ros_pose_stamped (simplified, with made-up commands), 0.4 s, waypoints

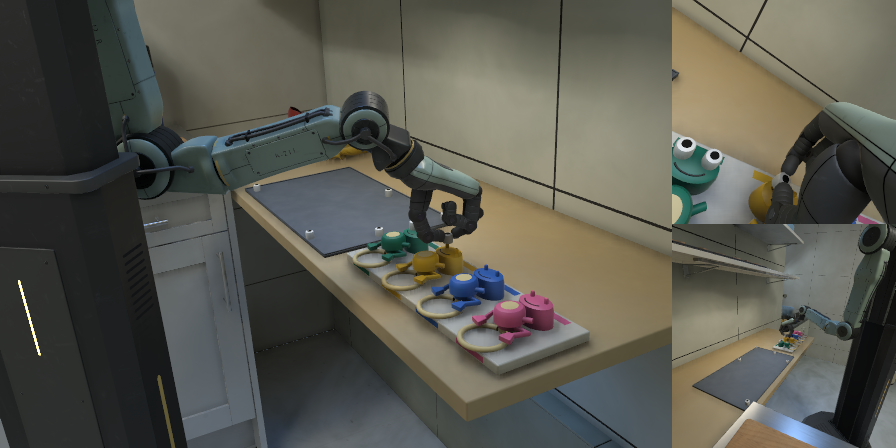R 230 -483 63, 2 -5 -100, 49 -87 6, 3, tips 23 40 128, 24 70 130, 8 53 76, -13 51 68. Base. Camera -778 -619 493, 89 29 -36, 28 -96 -8
pose: {position: {x: 0.2300, y: -0.4827, z: 0.0625}, orientation: {x: 0.966, y: 0.255, z: 0.003, w: 0.028}}
gripper: {position: 0.0026}
thumb: {thumb_x: 0.0226, thumb_y: 0.0398, thumb_z: 0.1282}
index: {index_x: 0.0243, index_y: 0.0698, index_z: 0.1304}
middle: {middle_x: 0.0083, middle_y: 0.0531, middle_z: 0.0764}
ring: {ring_x: -0.0133, ring_y: 0.0509, ring_z: 0.0678}
base: {forward: 0.0000, left: 0.0000, turn_left: 0.000}

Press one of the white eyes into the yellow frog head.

pose: {position: {x: 0.2295, y: -0.4825, z: 0.0597}, orientation: {x: 0.966, y: 0.255, z: -0.002, w: 0.040}}
gripper: {position: 0.0000}
thumb: {thumb_x: 0.0237, thumb_y: 0.0484, thumb_z: 0.1248}
index: {index_x: 0.0254, index_y: 0.0620, index_z: 0.1266}
middle: {middle_x: 0.0083, middle_y: 0.0523, middle_z: 0.0764}
ring: {ring_x: -0.0132, ring_y: 0.0509, ring_z: 0.0677}
base: {forward: 0.0002, left: 0.0000, turn_left: 0.000}
